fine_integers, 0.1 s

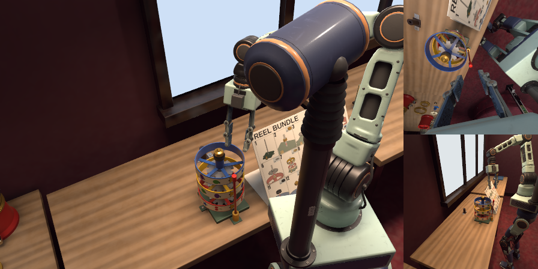R 252 224 370, -24 16 -96, -56 -83 0, 46. Base. Camera -551 376 1166, 73 -4 -68, -13 -99 -7
25207,22394,36988,-28916,8884,4306,4561,0,0,0

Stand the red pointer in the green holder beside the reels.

done
